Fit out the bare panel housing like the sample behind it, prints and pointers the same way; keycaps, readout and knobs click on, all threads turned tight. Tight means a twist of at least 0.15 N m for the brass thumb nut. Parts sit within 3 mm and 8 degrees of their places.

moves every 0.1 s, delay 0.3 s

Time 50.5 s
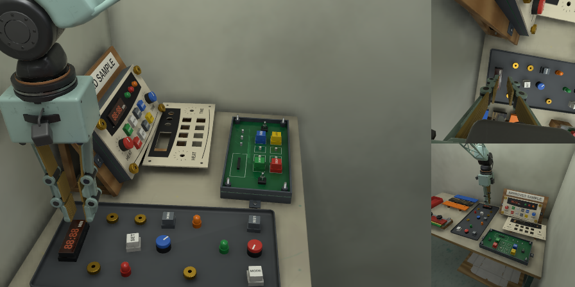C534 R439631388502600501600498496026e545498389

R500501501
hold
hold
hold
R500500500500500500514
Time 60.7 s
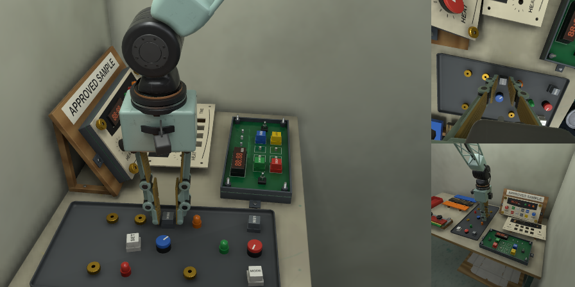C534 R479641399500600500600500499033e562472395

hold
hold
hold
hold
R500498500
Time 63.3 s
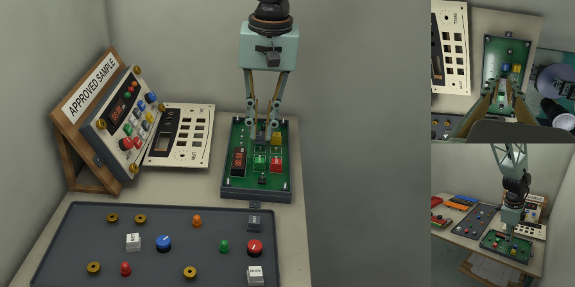C534 R530632458499600499599501486020e592449432

hold
hold
hold
R500504500
R500508500
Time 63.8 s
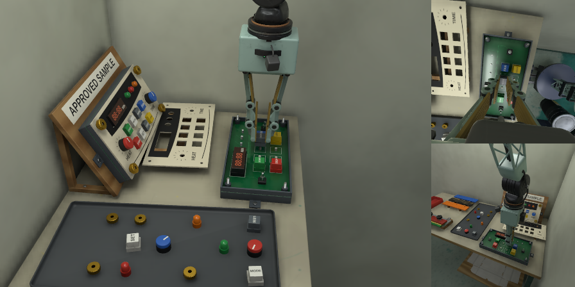C534 R530633458499600500599501487020e591450432

R500510500
R500509500
R500509500500500500500
R500511500
R500511500
R500514500
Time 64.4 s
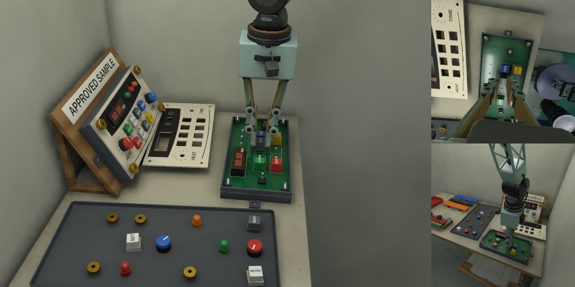C534 R530636458500600500599500487020e589452433

hold
R500513500
R500509500
R500504500
R500501500
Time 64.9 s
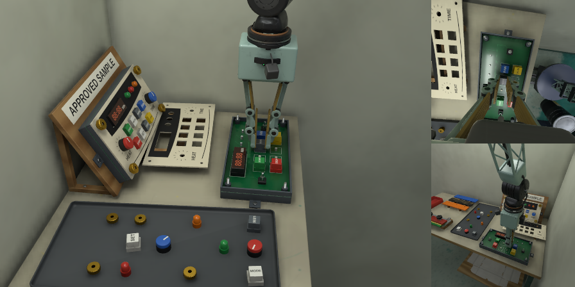C534 R530637458500600500599500487020e588453433

R500499500
hold
hold
R500499500500500500510
R500499500500500500505
hold
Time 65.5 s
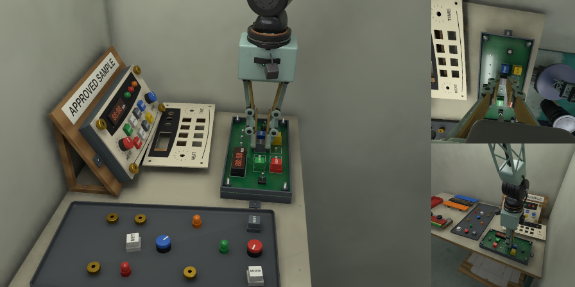C534 R530637458500600500599500487020e589453433

hold
R499495499
R499488497
R498483486
R496484471
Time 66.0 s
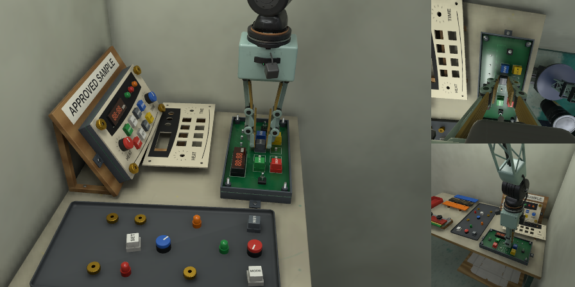C534 R530637458500600500599500487026e589453433

R495489456
R494495447
R493499443
R492501442
R492501442
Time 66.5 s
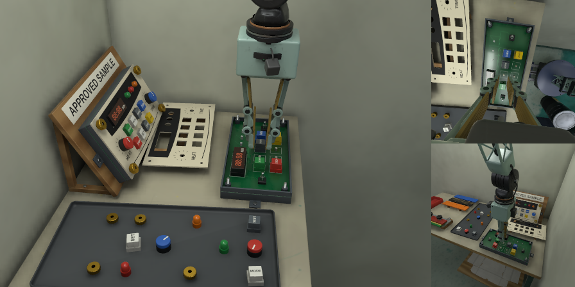C534 R528630444500600501599501486026e592448424

R493501442
R493501445
R494502450
R494505458
R496509468
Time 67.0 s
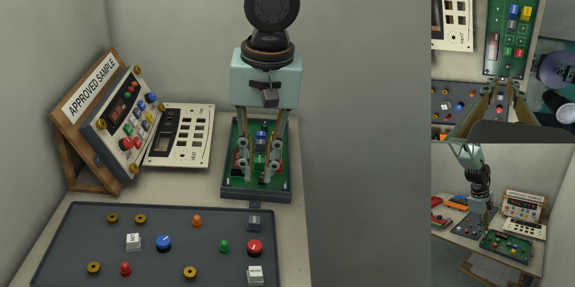C534 R524630413500600502599500486026e588447405

R497511480
R498511490
R499507497
R500504500
hold
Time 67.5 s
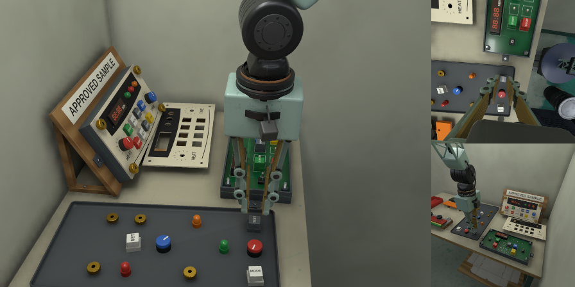C534 R521633396500600502599500487026e585449393

hold
hold
R501506500499500500508
R501513500
R500515500500500500500
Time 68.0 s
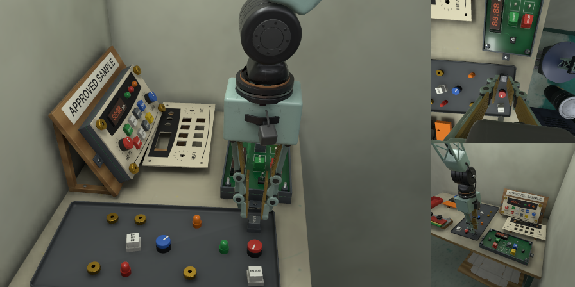C534 R521635396500600500599500487026e583450394

R500511500
R501506500
R500504500
hold
hold
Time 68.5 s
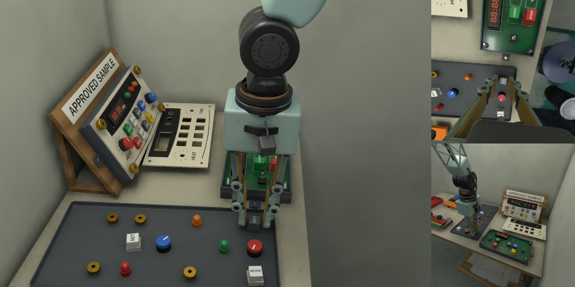C534 R521640396500600500599500487034e580453394

hold
R500500500500500500477
hold
hold
hold
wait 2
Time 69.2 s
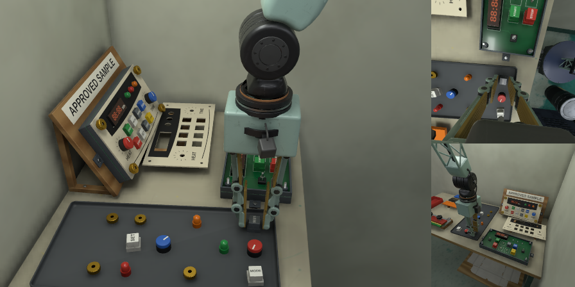C534 R521641396500600500599500487027e579454394

R500498500
R500490500
R501482500500498500500
R501477500500489500500
R500477502500479500500
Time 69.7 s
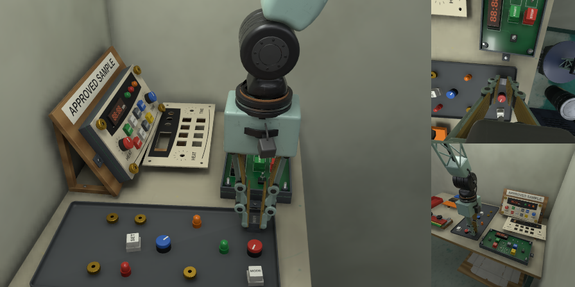C534 R521641396500600500599500487020e579453394

R502480507500472499500
R504483514500469499500
R505488519500468500500
R506493522500468500500
R506497524501468500500
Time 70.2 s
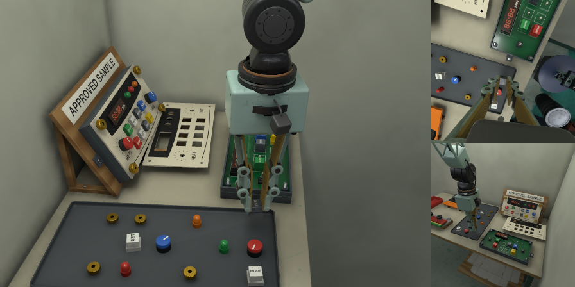C534 R522630397500600500599500514020e587447394

R507499524501468499500
R507500524501468499500
R507501524501467500500
R507500524501467500500
R506500524501468500500
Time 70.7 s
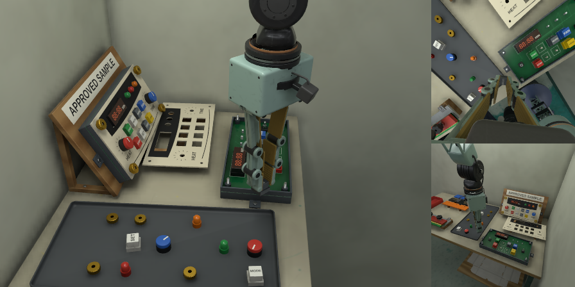C534 R525626408500600499574501567020e591444402

R506500524501468500500
R507501524501468500500
R507500524501467500500
R507500524501467500500
R507500524501468500500
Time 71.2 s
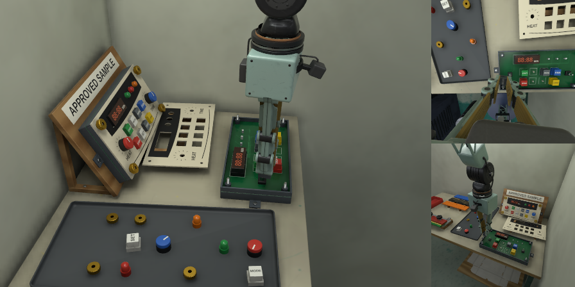C534 R529626421500600499523501597020e593443409

R507500524501468500500
R506500524501468500500
R506500524501468499500
R507500524501467499500
R507500524501467500500
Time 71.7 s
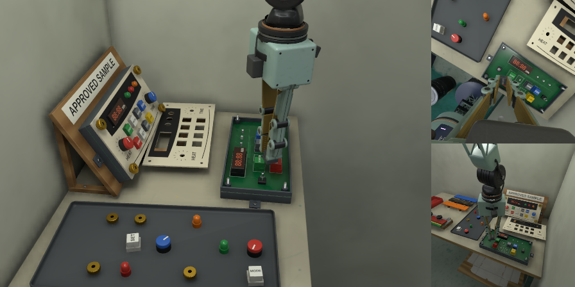C534 R533626434499600499464501593020e596443417

R507500524501468500500
R507501524501468500500
R506504522501470500500
R505506520501473500500
R504509515501479500500
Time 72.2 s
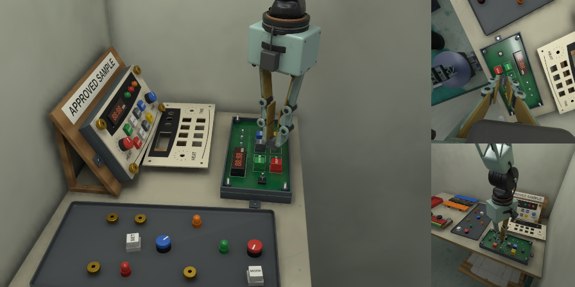C534 R536626446500600499417500556020e598443425

R503511511501485500500
R502511507501492500500
R501510503
hold
hold
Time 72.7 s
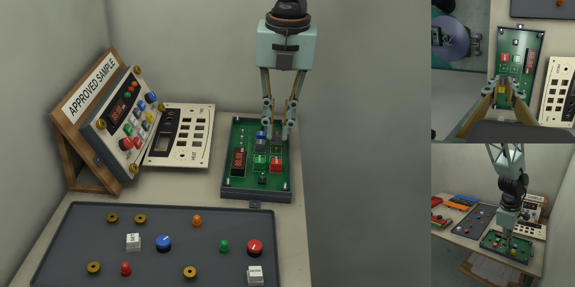C534 R539630456500600499401500515020e597446431

hold
R500500500
R500501500
R500504500
R500507499
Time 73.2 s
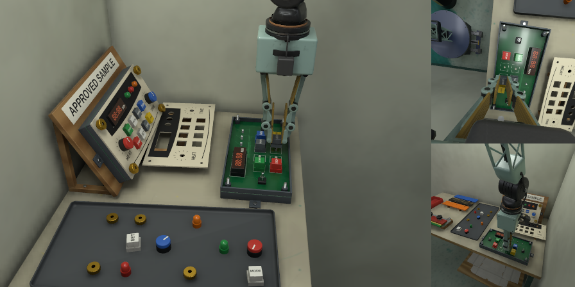C534 R539633457500600500401500513020e595447432

R500509499
R501508500
R501510500
R500514500
R500511500
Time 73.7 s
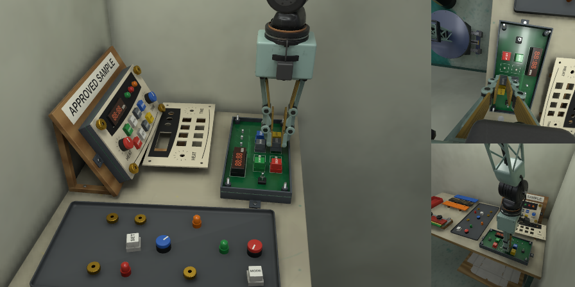C534 R539635456500600500401500513020e594449433

R500513500
R500514500500500500500
R500513499
R500509499
R500504500
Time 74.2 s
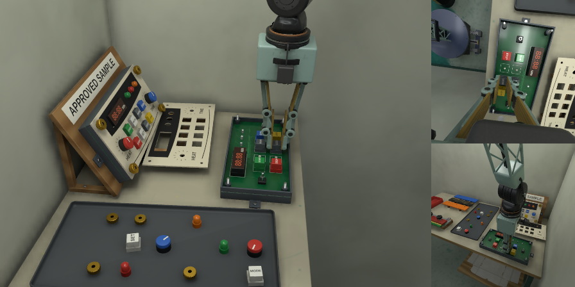C534 R540637456500600500401500513020e592450433

R500501500
R500499500
hold
hold
R500498499500500500510
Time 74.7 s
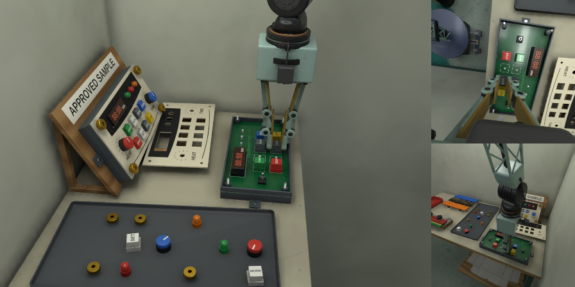C534 R540637456500600500401500513020e593450433

R500498500500500500505
hold
hold
R500500500
hold
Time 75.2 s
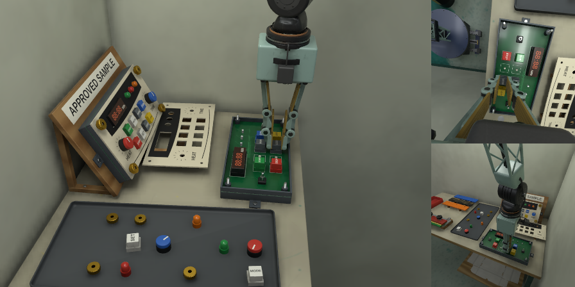C534 R540637456500600500401500513025e593449433

R499496498
R498487495
R493482485
R487484469
R481492455
R477497446
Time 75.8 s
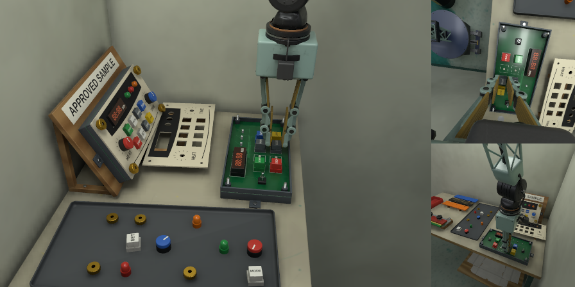C534 R539633455499600500401499513026e594448432

R476499443
R475500442
R475500443
R475501443
R476501442
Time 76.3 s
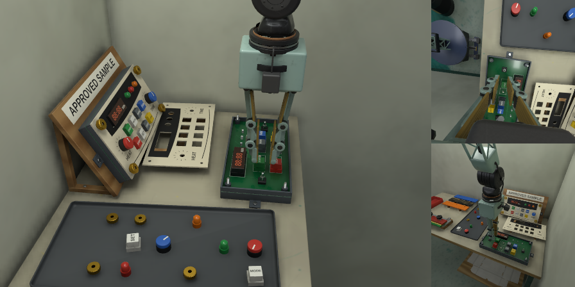C534 R528630430500600502401500513026e591446416

R476501442
R476501444
R478501448
R481505456
R485510467
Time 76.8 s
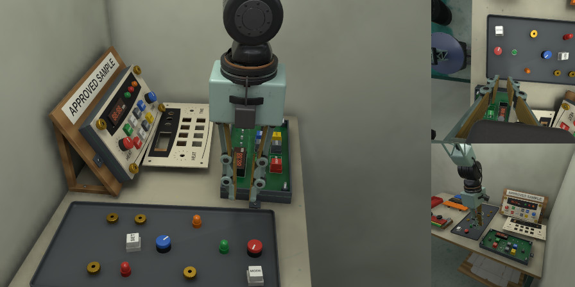C534 R514630399501600502401500513026e584449397

R490514479
R495513490
R499509497
hold
hold
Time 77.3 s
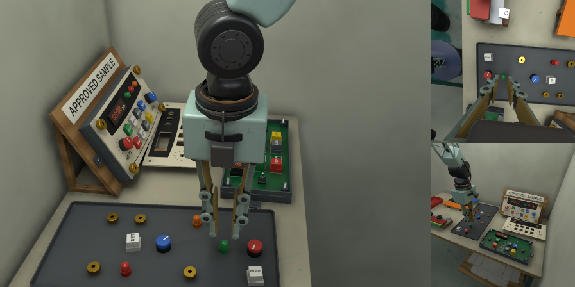C534 R506634381501600502401500513026e578455384

hold
R499507500
R500513500
R500515500
R500511500
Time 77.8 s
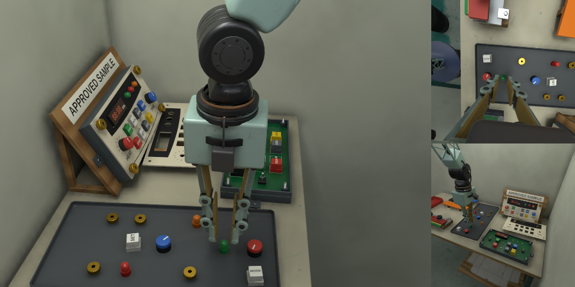C534 R506636381500600500401500513026e577456385

R500507500
R500504500
hold
hold
R500500500500500500474
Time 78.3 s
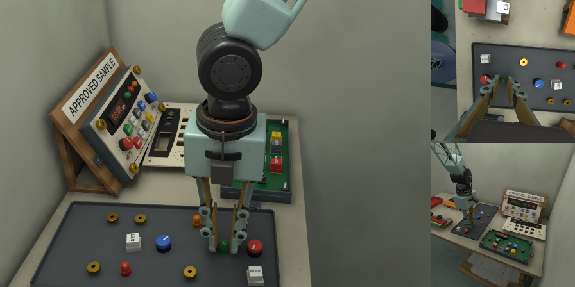C534 R506642381500600500401500513026e573460384

hold
hold
hold
hold
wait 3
R500495500
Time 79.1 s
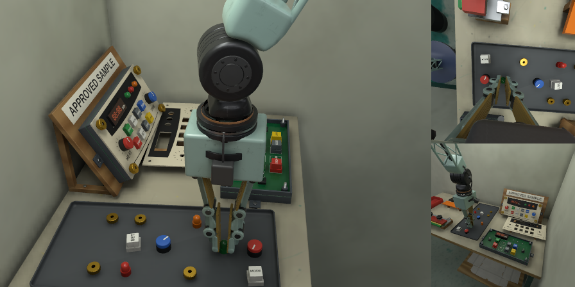C534 R506642381500600500401500513013e573460384

R500487500
R501475504
R501465510
R504468525
R506481543
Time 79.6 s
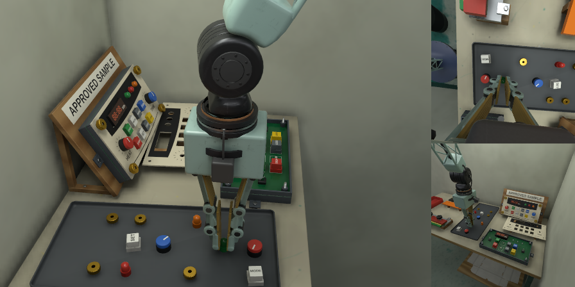C534 R506639381500600500401500513012e574458385

R507495556
R508499560
R508500560
R509501560
R509501559
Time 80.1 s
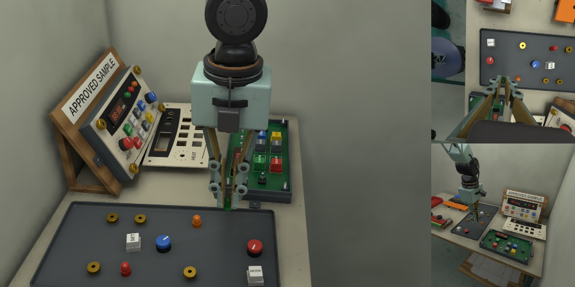C534 R509627397499600499401499513012e583450395

R509501559
R508501560
R508501560
R508501557
R508502552
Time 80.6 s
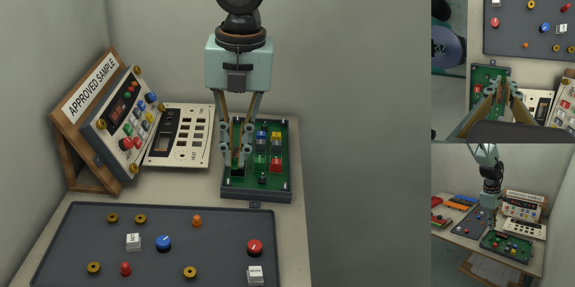C534 R513627429499600498401500513012e586450414

R506507543
R505513531
R503515519
R501513509
R500508503
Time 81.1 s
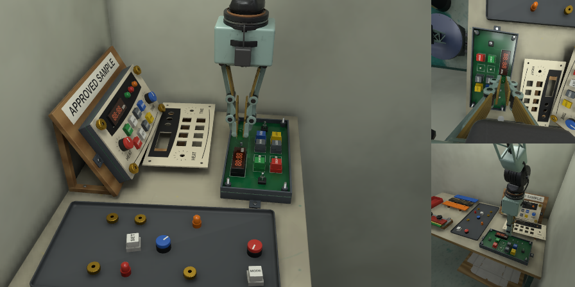C534 R518628457499600498401500513012e588452431

hold
R500501499
hold
hold
hold
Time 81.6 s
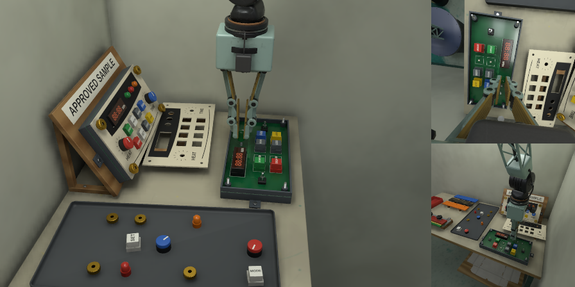C534 R519633462500600500401500513012e586456434

R500503500
R501506501
R501508501
R501508500
R500507499
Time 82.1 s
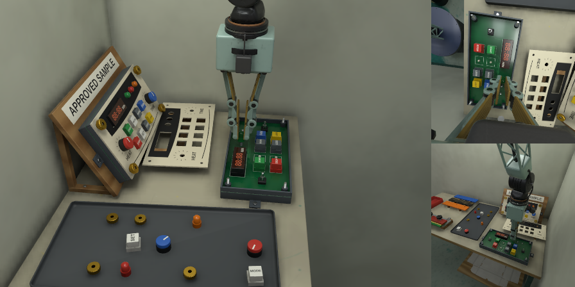C534 R519634462500600500401500513012e585456434

R500506500
hold
hold
hold
R500500500500500500514
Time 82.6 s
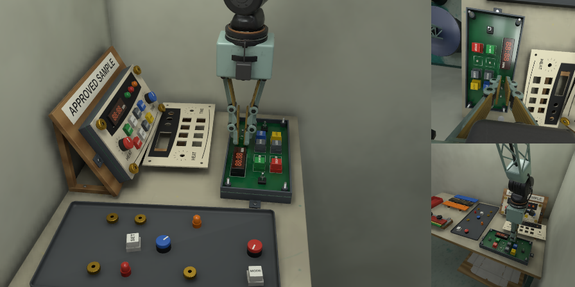C534 R519638462500600500401500513012e584458435

hold
hold
hold
R500499499
R500491498
R500482493500501500500
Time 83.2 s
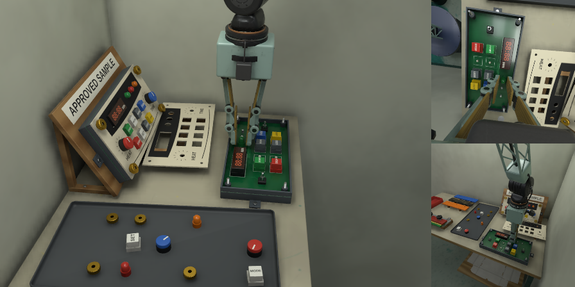C534 R519638462500600500401500513026e584458435

R500479477500509500500
R500484458500518500500
R501492444500523499500
R501497439499526499500
R500500437499527500500
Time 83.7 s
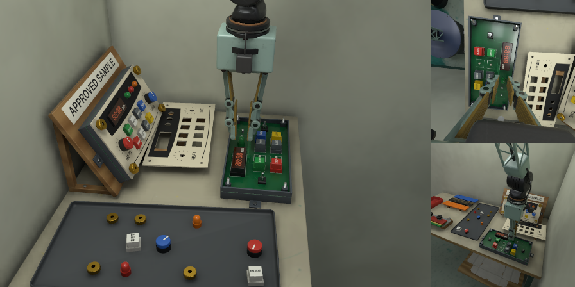C534 R519632458499600500402499518026e587454431

R501500437499526500500
R501501436499526500500
R501501436498527500500
R501500436498527500500
R501500437498527500500
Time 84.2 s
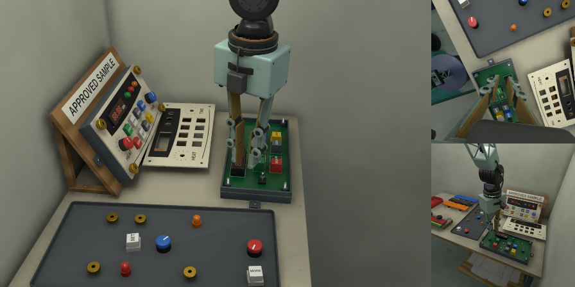C534 R519630427499600502420499561026e587449412

R501500436498526500500
R501500437497526500500
R501500440497525500500
R501502445498523500500
R501506455498518499500
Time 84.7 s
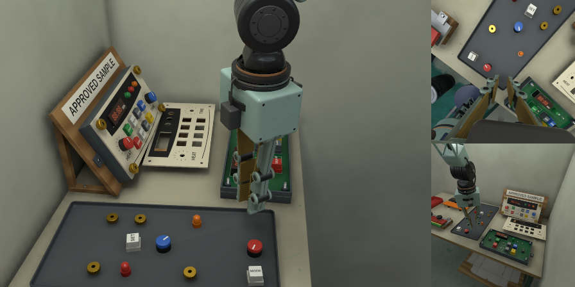C534 R519630393499600502459498591026e586448391

R500510467498512500500
R499512481497506500500
R500510492
R499506499
hold
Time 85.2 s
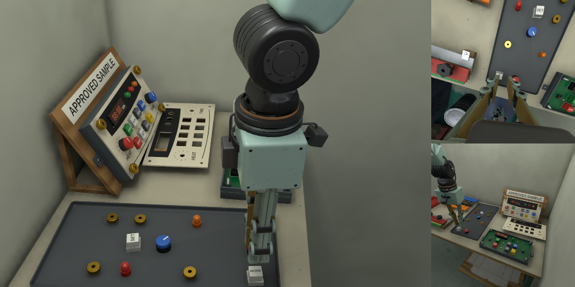C534 R519632367500600502496498600026e585450375

R500500500
hold
hold
hold
R499498500500500500507
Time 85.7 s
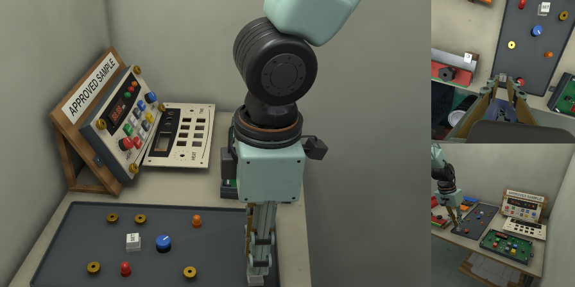C534 R519635365500600500497500600026e583451374

R499497500
R500499500
R500503500
hold
hold
hold
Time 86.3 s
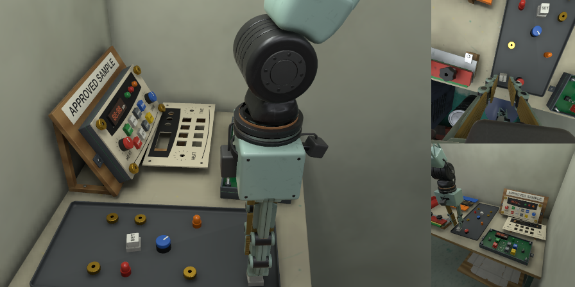C534 R519634365500600500497500600033e583451375

hold
R501507500
R501513499
R501515499
R501511500
